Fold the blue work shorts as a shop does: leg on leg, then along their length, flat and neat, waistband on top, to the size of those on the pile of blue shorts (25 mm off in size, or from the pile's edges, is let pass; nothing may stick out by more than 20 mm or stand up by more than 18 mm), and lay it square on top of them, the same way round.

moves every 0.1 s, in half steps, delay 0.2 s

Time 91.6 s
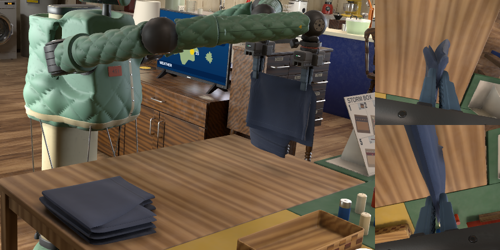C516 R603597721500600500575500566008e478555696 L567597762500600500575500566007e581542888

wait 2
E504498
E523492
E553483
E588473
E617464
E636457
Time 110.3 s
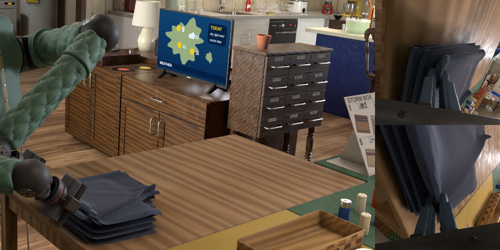C516 R449662588558564551548423542008e291618566 L414662628558564550548423542007e434557694

L496500501
L496500501
R499498501
hold
hold
R501492504500500500512 L500494506499500501512
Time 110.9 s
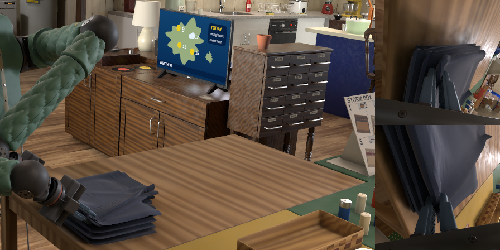C516 R448662587558564551548423542008e290619566 L413662628558564551548423542007e433557694

R504488507499500501524 L503490509499500501524
R506486509 L504490507
R506486509500500500532 L504492507499500501512
R507486510 L507488510
R506488509 L507488510
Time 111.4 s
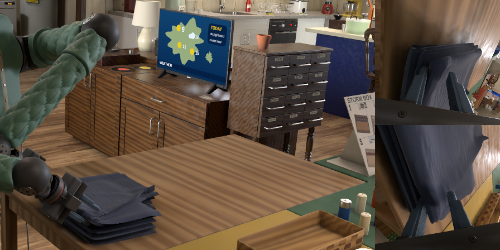C516 R449660588558564551548423542045e291618566 L414660629558564550549423542043e434556695

R501488504 L501488504
R493492498 L494492497
R486494491 L485496490
R482496487 L480496486
R480496486 L480496486
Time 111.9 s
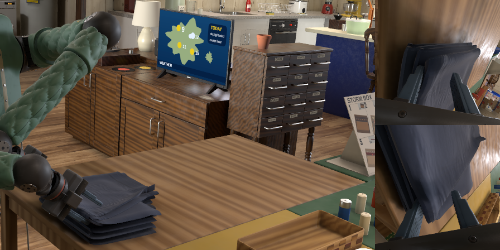C516 R449659588558564551548423542045e291618566 L414659629558564550549424542043e435555696

R479496487 L480496486
R480492488 L480494488
R485490490 L483490488
R486484488e497498500 L485486490
R486480491e499492499 L487480493
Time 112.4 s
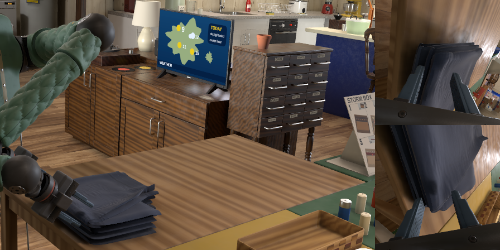C516 R444658584558564551548423542045e287618566 L409658625558564550549423542043e431556692

R486474491 L487476493
R489474494 L489474494
R493476496 L492476497
R496482499 L496482499
hold
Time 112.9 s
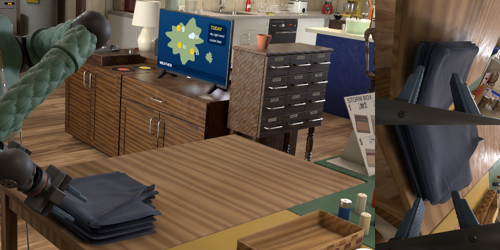C516 R441653581558564551548423542045e283615566 L406653622558564550549423542043e428554691

hold
hold
R499494504497502503500 L501494504499500501500
R499492504498506507503 L507490507497500503500
R499488504498508510500 L513486510494500506500
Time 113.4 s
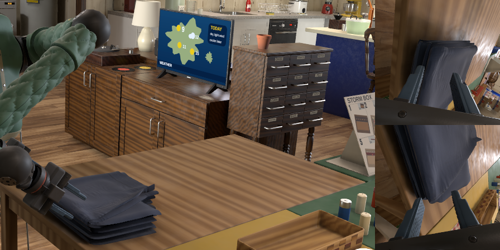C516 R440652580557565550549424542045e283614565 L406652622558565550549424542043e428553691

R499488501498508516506 L514484512491500508497
R499486504497510520500 L518480513491500511500e527494522
R499484504497514523504 L522478515490500513500
R497486506497516525500 L528474517488498514500
R497488508495518527504 L532476519487498515496
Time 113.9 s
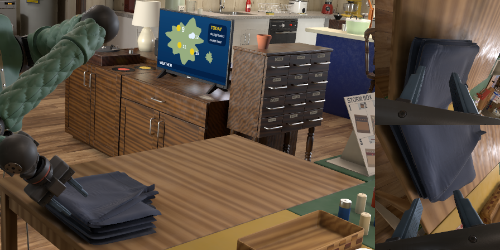C516 R440650581552573545562432539055e285610565 L410648624553571546554430547040e433550697

R497490511498522527500 L538478519484500518500
R497492511500526525505 L538482519484500518500
R497496511498530524500e527474499 L542488520486500517500
R497494514498534524504 L545492521486500517495
R497494514498534524500 L548494521487500515500
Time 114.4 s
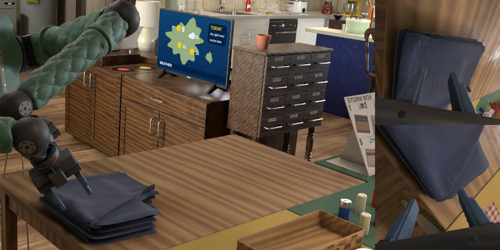C516 R440648582542584534583449525064e290603564 L419644628541584536563446555036e447546711

R497496517500532523505 L549494519486500514500
R495498518500532523500 L551498521487500513500
R494496520500532523504 L553498521488500514495
R495496521498532524500 L558496519488500514500
R495496521498534524504 L561496519487500515500
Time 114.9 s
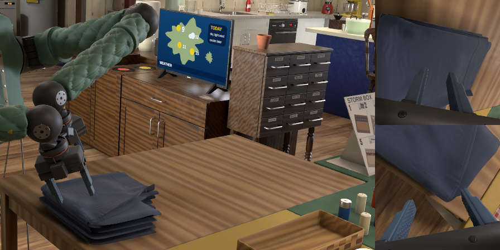C516 R439648586530593521595471494077e296595564 L434643633528593524570463561026e464549731

R494498523500534523500e540484503 L558498519488500514500e539526552
R493498521498532521505 L559498518487500513496e535526547
R491496520497532520500 L559496518487500513500
R491500520496534515504 L562498518488500514500
R493498521496534513500 L562500518490500513500
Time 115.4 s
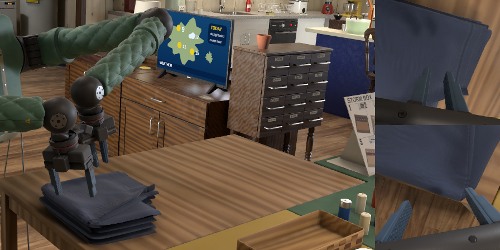C516 R437648591515598513593490465086e303590565 L450643638515598513574480564022e474554748

R491500522494532511504 L562502518490500510496
R490502524494532511500 L563506517491500508500
R490502521494530511503 L561508514491500508500
R490502518494526511500e531490506 L556510512493500507500
R490502518496522510500 L548510512494500506497
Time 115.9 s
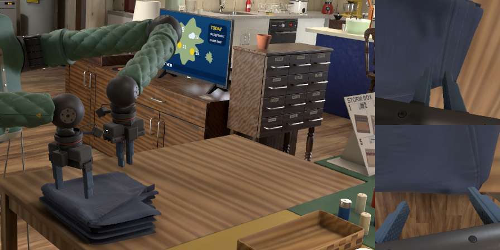C516 R435649597507600504579497439097e307587566 L467645641505600505575493565018e481561762

R491500517496520507500 L541508511496500504500
R493500515497516506504 L535506508496500504500
R494500511499512504500 L527504507496500504500
R497500508499510504500 L520504506
R497498506
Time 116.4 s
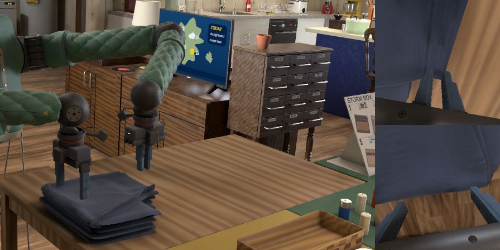C516 R433650600502600501568499427101e310585567 L477648643501600501576499566015e484565767

L503498503
hold
hold
R500500503 L499500501
R500504503 L500504500
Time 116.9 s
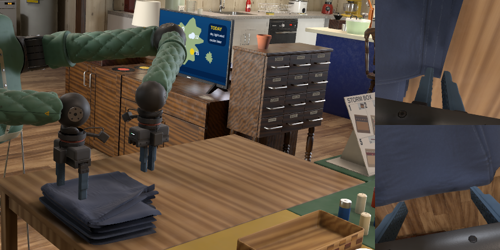C516 R433651600500600500566500425101e311585567 L479648643500600500576500566015e484567768

R500506503 L501508496
R500508503 L501512496e498514477
R499512501 L503516494
R499514501 L503518494
R500516503 L504522493
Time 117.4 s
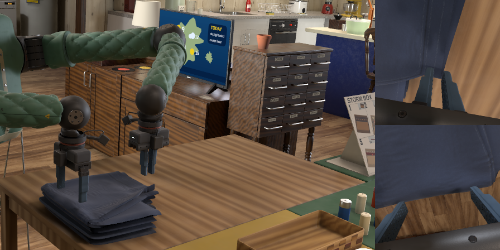C516 R433653600500600500566500425101e311586567 L480651642500600500576499566015e484567767

R500516503 L506522492
R500516503 L506522494
R497514503 L504520496
R497512503 L504518496
R500510503 L504514496
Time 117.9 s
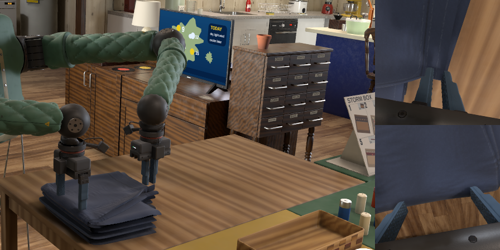C516 R433659600500600500566500425101e311589567 L481658640500600500576500566015e484572763

R500506503 L504510499500500500497
R500502503 L501506501500500500509
R500500503
hold
hold
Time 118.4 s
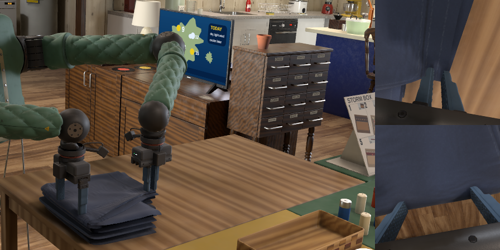C516 R433661600500600500566500425101e311590567 L482661639500600500576500566014e484574762

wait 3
R499500501 L500500503
R499502501 L500502503
L499502501
R500500503
hold
hold
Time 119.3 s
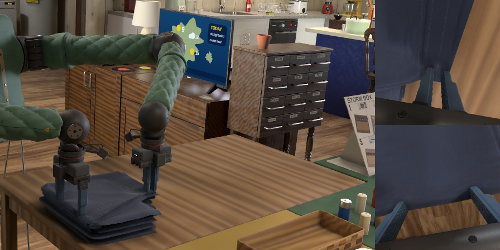C516 R433661600500600500566500425101e311590567 L482662638500600500576500566014e484574762

hold
hold
R500502503 L500500503
R500504503 L500502503
L500502503
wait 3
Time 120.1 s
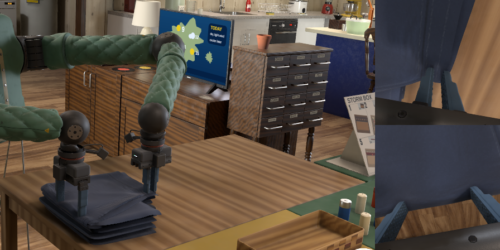C516 R433662600500600500566500425100e311590567 L482662638500600500576499566014e484574761

R500502503 L499502504
R500504503 L499504504
hold
hold
L500500503
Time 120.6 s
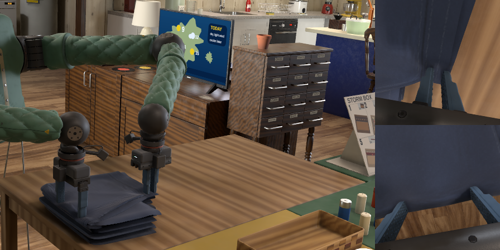C516 R433663600500600500566500425100e311591567 L482663638500600500576500566014e484575762

hold
hold
R500504503 L500502503
R500506503 L500506503
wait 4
R499506504 L500506503
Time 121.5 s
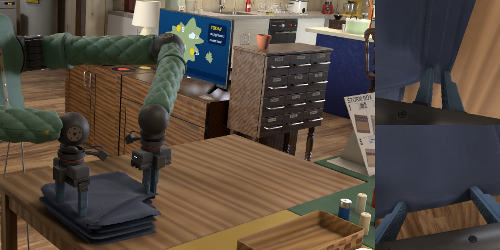C516 R433663600500600500566500425100e311591567 L482663638500600500576500566014e484575761

R499508504 L500510503
R500508503e514504503
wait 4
R499504504
R499498504
R500490503
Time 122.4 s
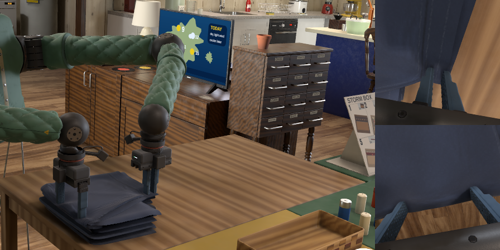C516 R433663600500600500566500425100e312590567 L482663638500600500576500565014e484575761

R499482504
R497476506
R497472506
R496474507
R493478510
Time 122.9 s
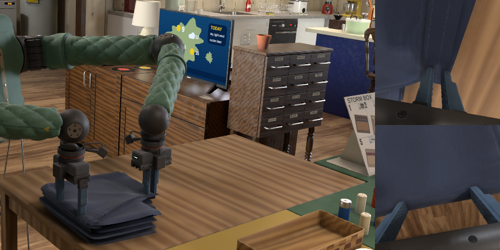C516 R432660601500600500566500425101e311589567 L482663638500600500576500565014e484575761

R487484515
R483488522
R480492525
R478496527e500500500
R478502527
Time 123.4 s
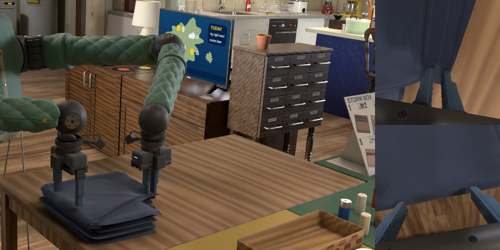C516 R429656604500600500566500425101e309588566 L482663638500600500576500565014e484575761

R480506525
R484510521
R490512515
R493516510
R496520507
